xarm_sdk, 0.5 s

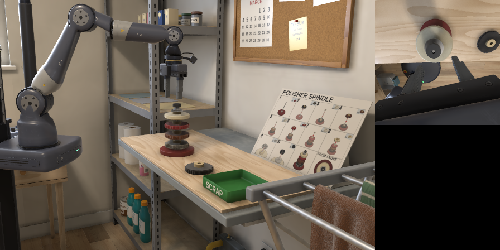R 570 139 1087, -1 -1 -100, 82 -57 -1, 60. Base. Camera 950 -1282 1277, -22 95 -21, 97 22 0
arm.set_servo_cartesian([570.1, 138.6, 1086.7, -179.7, 0.9, 55.2])
arm.set_gripper_position(462)
base.move(0.0, 0.0, 0.0)

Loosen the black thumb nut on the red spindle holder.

arm.set_servo_cartesian([579.3, 158.4, 1088.5, -179.9, 0.4, 46.8])
